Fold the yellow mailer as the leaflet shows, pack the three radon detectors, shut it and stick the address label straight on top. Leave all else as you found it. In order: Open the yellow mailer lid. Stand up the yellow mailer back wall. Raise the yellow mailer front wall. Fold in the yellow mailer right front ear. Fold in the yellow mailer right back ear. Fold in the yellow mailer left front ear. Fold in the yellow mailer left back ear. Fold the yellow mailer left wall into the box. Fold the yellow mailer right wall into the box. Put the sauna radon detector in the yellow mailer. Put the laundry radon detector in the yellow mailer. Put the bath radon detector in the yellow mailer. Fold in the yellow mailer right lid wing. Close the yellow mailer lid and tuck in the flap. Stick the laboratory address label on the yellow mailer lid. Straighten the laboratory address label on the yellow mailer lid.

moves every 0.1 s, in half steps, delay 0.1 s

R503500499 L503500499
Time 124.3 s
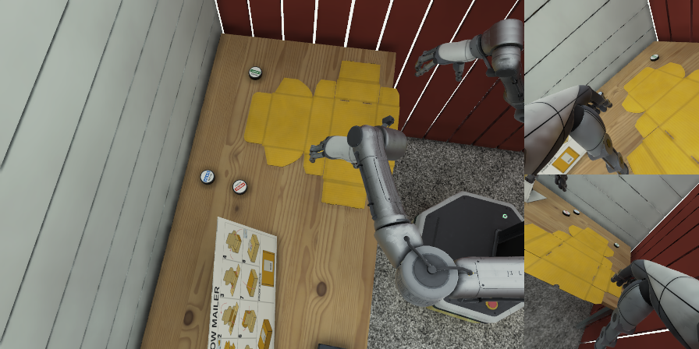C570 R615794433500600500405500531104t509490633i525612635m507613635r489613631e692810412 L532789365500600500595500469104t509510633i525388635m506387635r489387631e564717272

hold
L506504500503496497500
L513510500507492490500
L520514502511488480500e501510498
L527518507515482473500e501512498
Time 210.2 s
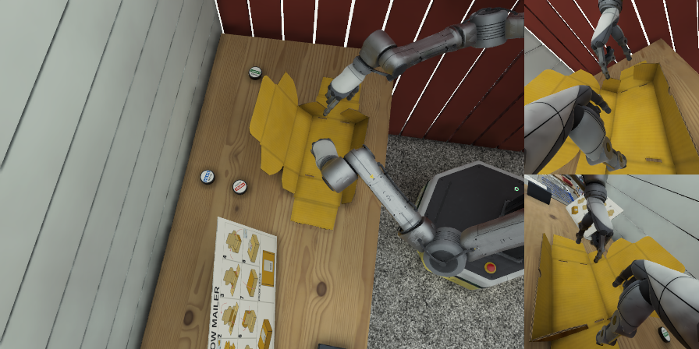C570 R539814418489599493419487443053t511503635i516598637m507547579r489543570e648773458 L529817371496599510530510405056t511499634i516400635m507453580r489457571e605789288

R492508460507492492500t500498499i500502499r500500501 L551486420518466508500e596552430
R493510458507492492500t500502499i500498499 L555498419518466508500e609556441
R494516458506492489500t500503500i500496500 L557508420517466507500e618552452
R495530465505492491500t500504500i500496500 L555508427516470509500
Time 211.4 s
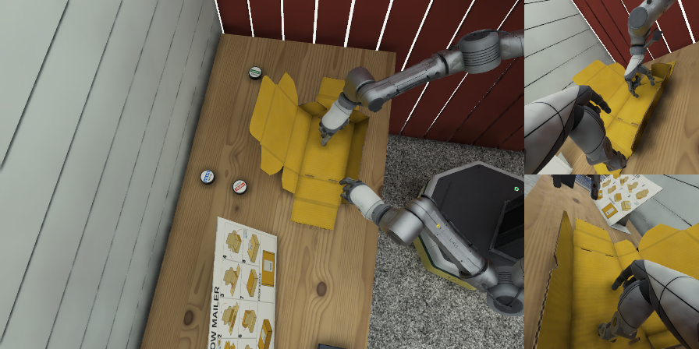C570 R536840404500600500425500434046t512508633i516594635m507547580r489543571e637768436 L546816344478594525562533429056t511499634i516400635m507453580r489457571e643804271

R504520501e495494490
R503524503e496494486
R505524504t500501500e499500491
Rt500502500i500502500e502504494
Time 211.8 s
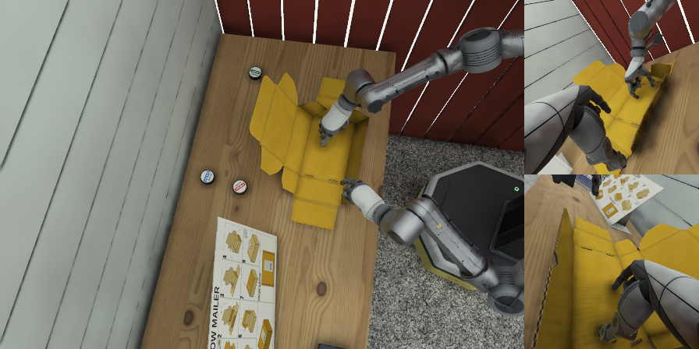C570 R536840404499600500425499434047t511507633i516592634m507547580r489543571e636766435 L547815343478594525562533429056t511499634i516400635m507453580r489457571e643804271

hold
Ri500502500
Rt500502500
Ri499502501
Rt500503500 L497500501
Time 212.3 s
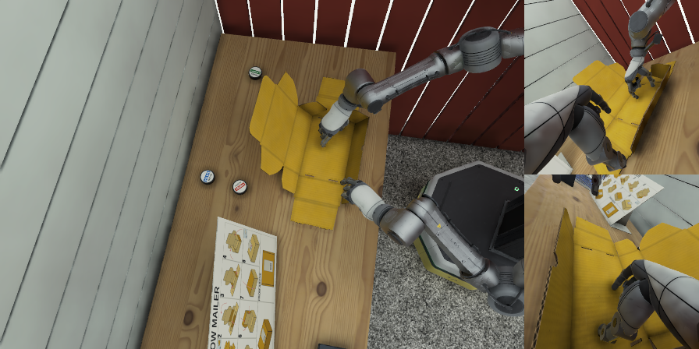C570 R536840404500600500425500434047t512507633i516593634m507547580r489543571e636766435 L547815344478594525562533429056t511499634i516400635m507453580r489457571e643804271

hold
Ri499503501
hold
Rt500504500
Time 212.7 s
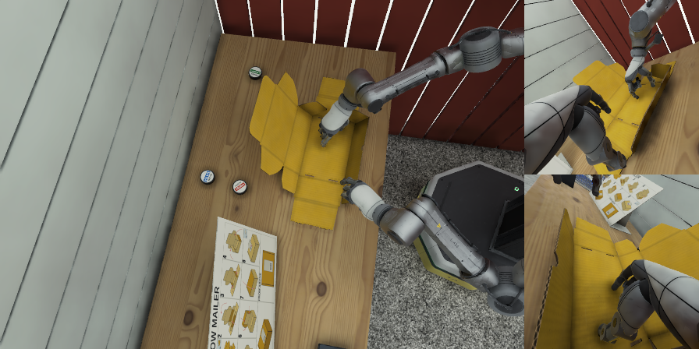C570 R536840404499600499425499434046t512507633i516592635m507547580r489543571e636767436 L546815344478594525562533429056t511499634i516400635m507453580r489457571e643804271

Li500499500
Ri500504500 Lt501491502i501491499m500500505r500500501
Rt501504501 Lt506465503i503480495m498491530r500503514
Lt511434493i508459481m497448554r497477549
Lt516416472i509461477m497400535r493423553
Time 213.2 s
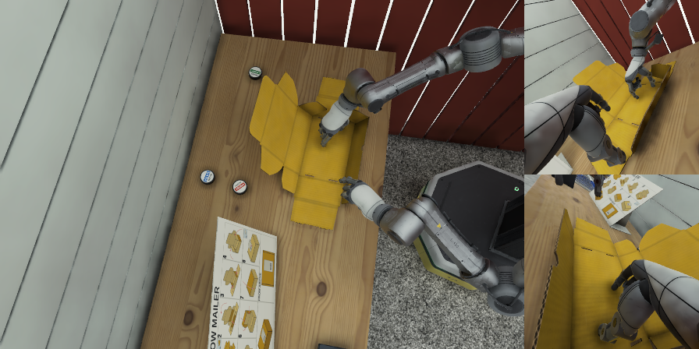C570 R536840404499600499425499434046t512507633i516593635m507547580r489543571e636767436 L546815344478594525562533429044t514477637i519384632m506450602r489459581e643804271

Ri499505499 Lt514434468i509469476m499400500r492391517
Rt501505500 Lt508465477m502439479
Li502494494m502480486
Lt500500499i497508508m501502501r500493494
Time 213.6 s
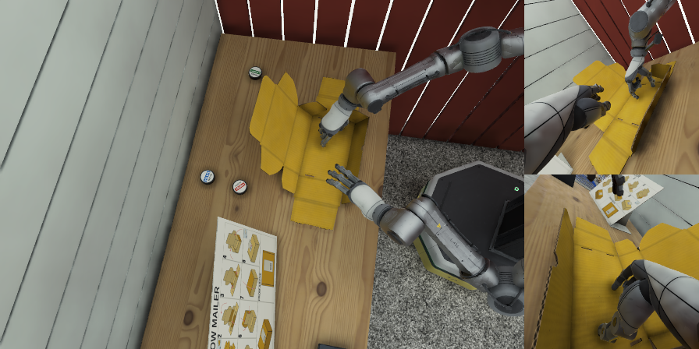C570 R536840404500600500425500434046t512508633i516593634m507547580r489543571e636766435 L546815344478594525562533429041t529400607i529345605m504340617r481350612e643804271

R503524503500500500500 Lt498511500i490539528m499540518r501521513
Lt496528493i489573532m500591505r504571516
Lt494543484i494586517m502598466r507600480
Ri499505501 Lt495541483i499559503m503563447r507577446
